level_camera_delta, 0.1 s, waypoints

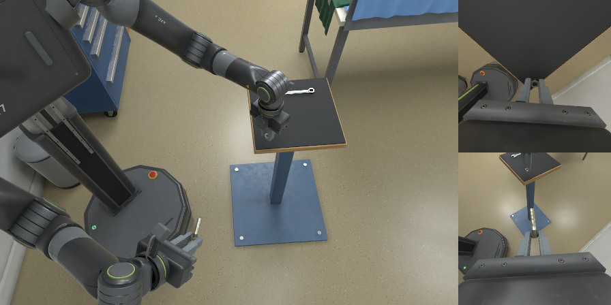R -117 667 174, 42 71 56, 86 -11 -50, 16. L 78 778 529, -1 100 -2, 71 -1 -70, 16. Camera 824, -5 86 51, 100 5 0

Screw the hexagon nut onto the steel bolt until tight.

R500500501500500500485 L472453453487493509484
